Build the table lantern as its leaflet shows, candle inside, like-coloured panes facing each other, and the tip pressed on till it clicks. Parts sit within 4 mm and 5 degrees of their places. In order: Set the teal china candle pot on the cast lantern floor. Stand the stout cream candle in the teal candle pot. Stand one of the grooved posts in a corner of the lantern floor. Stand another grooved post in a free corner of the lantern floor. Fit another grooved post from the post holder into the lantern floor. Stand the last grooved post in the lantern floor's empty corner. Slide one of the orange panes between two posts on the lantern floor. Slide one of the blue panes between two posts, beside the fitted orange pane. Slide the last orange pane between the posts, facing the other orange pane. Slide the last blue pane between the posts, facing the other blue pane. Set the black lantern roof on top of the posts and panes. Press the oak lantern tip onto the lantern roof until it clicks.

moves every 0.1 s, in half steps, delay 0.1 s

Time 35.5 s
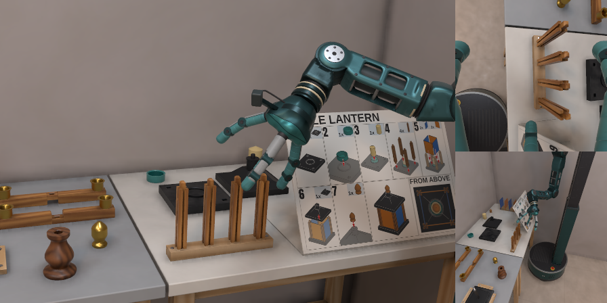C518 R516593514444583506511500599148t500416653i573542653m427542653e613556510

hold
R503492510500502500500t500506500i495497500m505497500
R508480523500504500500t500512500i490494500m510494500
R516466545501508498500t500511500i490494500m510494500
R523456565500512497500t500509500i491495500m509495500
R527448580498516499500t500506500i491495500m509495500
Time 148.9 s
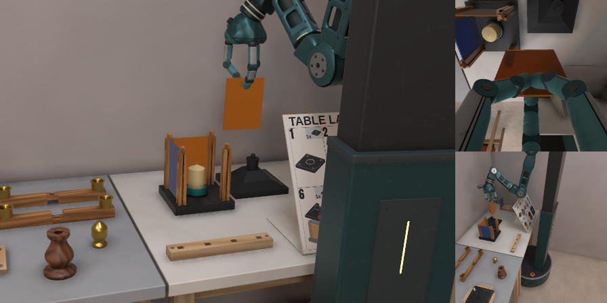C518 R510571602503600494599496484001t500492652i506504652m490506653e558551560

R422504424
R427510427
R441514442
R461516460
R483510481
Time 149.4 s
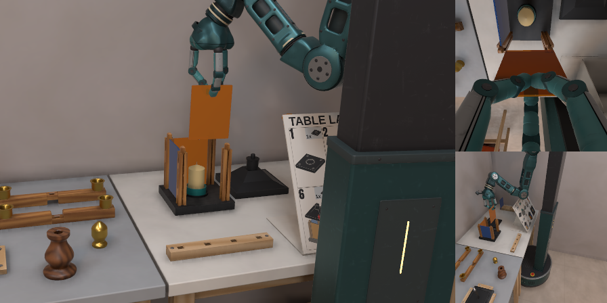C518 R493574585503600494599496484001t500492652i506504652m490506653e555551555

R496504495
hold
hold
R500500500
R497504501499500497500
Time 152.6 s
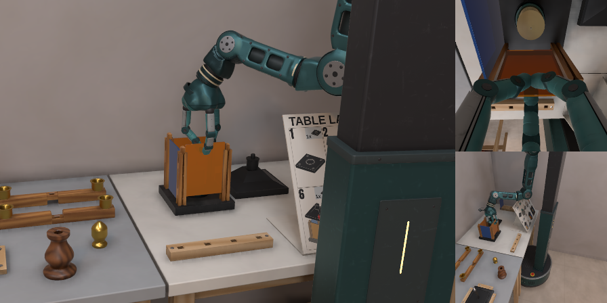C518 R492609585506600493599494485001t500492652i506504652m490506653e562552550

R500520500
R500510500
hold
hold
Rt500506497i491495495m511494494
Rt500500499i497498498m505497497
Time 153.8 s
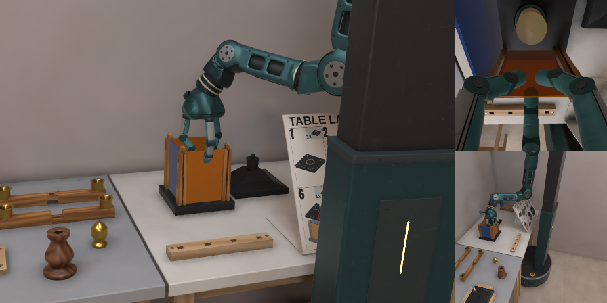C518 R492612585505600493599494485015t500484653i514508653m486508653e562552550

hold
hold
R500478500
R502456501i499500500
R508440507502504501500
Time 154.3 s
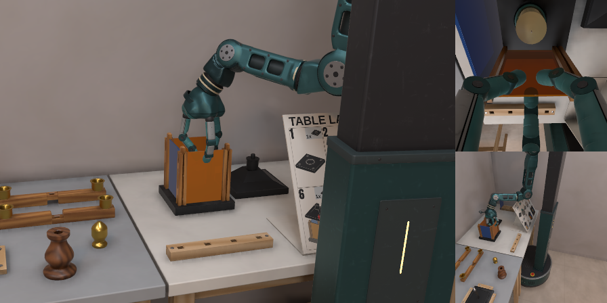C518 R492609585505600494599494485015t500484653i514508653m486508653e562552550

R517438515505506503500t500497500i502501500m498501500
R540446535510510506500t500496500i504502500m496502500
R563458554517514510500
R577468566520514514500
R581476571521514515500
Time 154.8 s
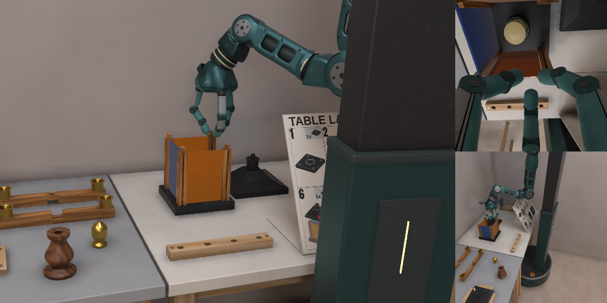C518 R502595594498600503597503477023t500480653i517510653m483510653e569553544

R583484572524516514500
R583490572525516513500
R581494571525516513500
R583498572525516513500
R583500572525518513500
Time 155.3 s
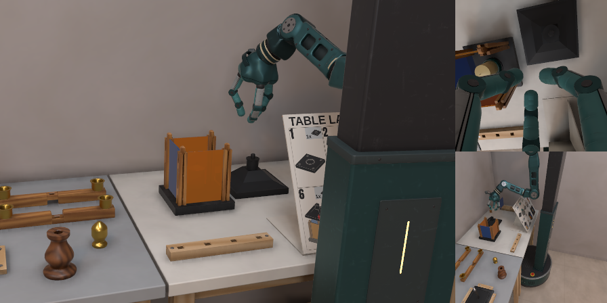C518 R523592614486596524591522466024t500480653i518510653m482510653e573552533

R584502570526518511500
R585504569525520508500
R586506567524522507500
R585510564520524505500
R587514561518528501500
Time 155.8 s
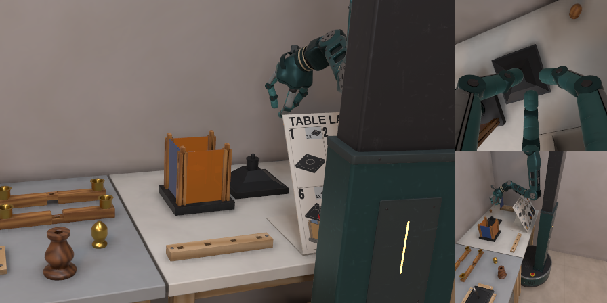C518 R545592633483587547581539457024t500480653i518510653m482510653e567552533

R592518557510532494500
R592520552501536491500
R592520549491540488500
R593522548480544486500
R593522548474544485500
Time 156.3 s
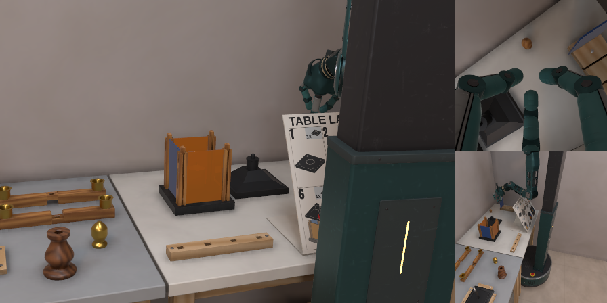C518 R570597647505586551567535434024t500480653i518510653m482510653e567553544

R593520550473542486500
R592520549472540488500
R585520548474538489500
R567520540479528492500
R544516528487518495500
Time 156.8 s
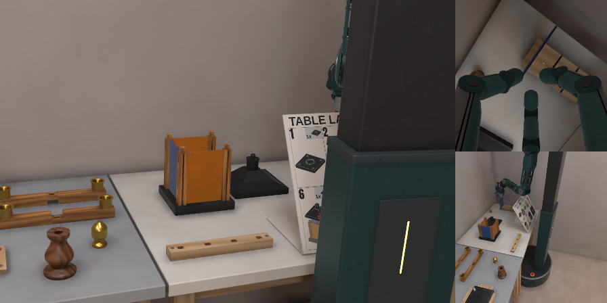C518 R595603660527593523541511409024t500480653i518510653m482510653e573550567

R521510512
R505502503
hold
R498498499500500500500
hold
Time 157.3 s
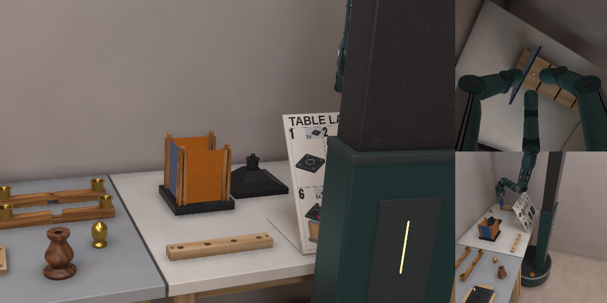C518 R599605662530594518536506407024t500480653i518510653m482510653e573549571

R501504503
R499516506
R499530506500502500500
R498538503
R497536501
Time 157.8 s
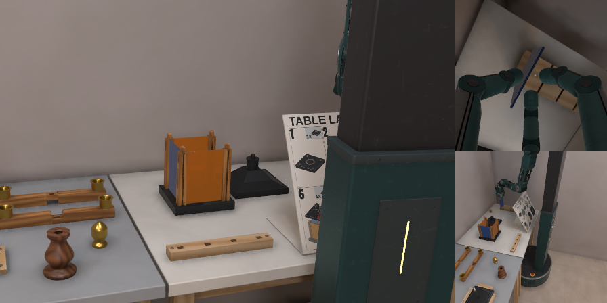C518 R599609663530594517535506406024t500480653i518510653m482510653e574548573

R498532499
R500524500
R500514500
hold
hold
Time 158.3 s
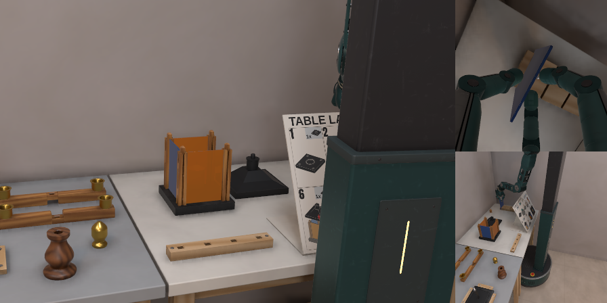C518 R598616663530594517535506406024t500480653i518510653m482510653e574548574

Rt500503500i497498500m503498500
Rt500505500i495497500m505497500
Rt500505500
Rt500505500i495497500m505497500
Rt500505500i495497500m505497500
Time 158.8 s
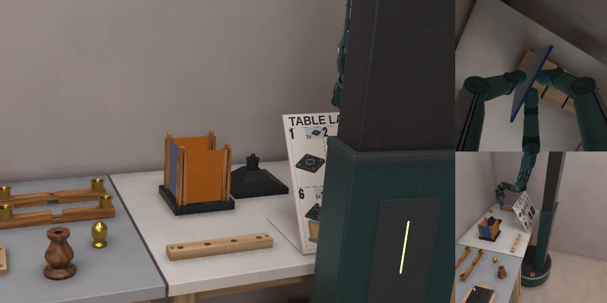C518 R598616663530594517535506406012t500485653i513507653m487507653e574548574

Rt500505500i495497500m505497500
Rt500505500i495497500m505497500
Rt500500499i495497499m506497499
Rt500503498i497498498m504498498
Rt500507496i494496496m507496495
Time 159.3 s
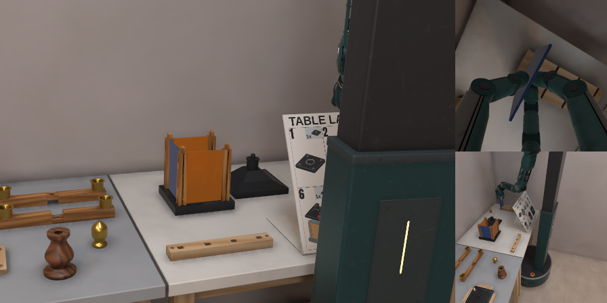C518 R598616663530594517535506406003t500488653i507504653m492505653e574548573

Rt500511495i492495494m509494493
Rt500512495i491494494m510493493
hold
Rt500510495i492494495
Ri492494495m509494494
hold
Ri492494495m509493494
R500496500i492494495m509493494
R500482500i492494495m509493494
R498466499i492494495m509493495
